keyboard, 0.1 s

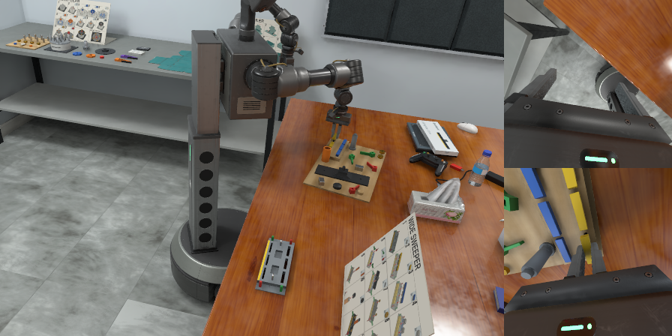R 475 918 1832, 0 100 0, -91 0 40, 13. L 239 783 2245, 0 100 0, 23 0 -97, 110. Base. Camera 975, 4 53 85, 100 -7 0

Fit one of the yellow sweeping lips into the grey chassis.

R> a2 r12 s13 x13
